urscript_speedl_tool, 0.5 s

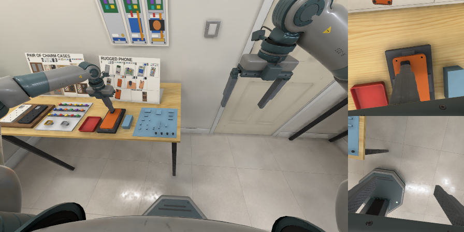R 255 292 321, 0 100 0, 100 0 -5, 128. L -400 528 526, 0 100 0, 100 0 -4, 0. Base. Camera 1381, 0 75 66, 100 0 0

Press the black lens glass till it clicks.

speedl(in_tool([-0.001, 0.000, 0.000, 0.00, 0.00, 0.00]), a=5) # right
rq_move(0) # right
speedl(in_tool([0.000, 0.000, 0.025, 0.00, 0.00, 0.00]), a=5) # left
rq_move(255) # left
set_base([0.000, 0.000, 0.000])
